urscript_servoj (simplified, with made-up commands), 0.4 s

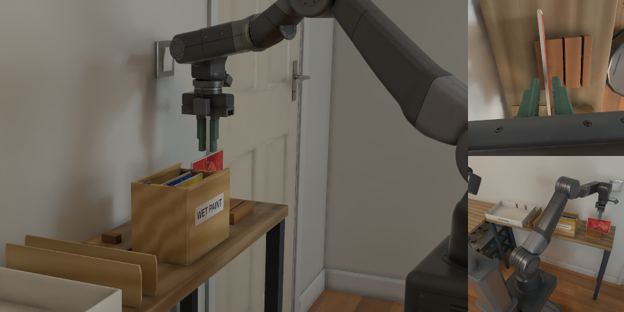R joints 9 61 40 0 79 72, 736 -179 154, 0 0 -100, -99 -16 0, 16. Torso joints 467. Camera -145 1172 460, 50 -84 -20, -86 -52 2
servoj([0.1649, 1.0649, 0.7063, -0.0036, 1.3703, 1.2480])
rq_move(218)
set_torso([0.467])

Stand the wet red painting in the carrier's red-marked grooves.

servoj([0.1674, 1.0796, 0.7297, 0.0051, 1.3261, 1.2438])
